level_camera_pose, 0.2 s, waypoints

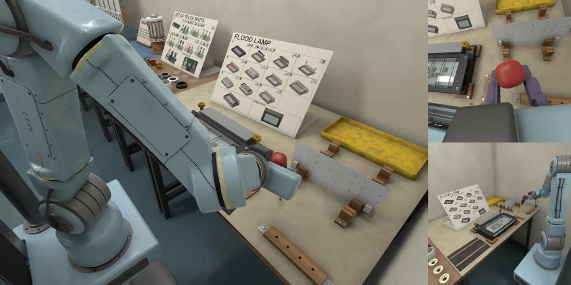R 107 338 358, 56 50 66, 77 0 -64, 32. Base. Camera 499, -2 61 79, 100 3 0
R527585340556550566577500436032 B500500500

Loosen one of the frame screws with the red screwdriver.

R527585340556550566577500436000
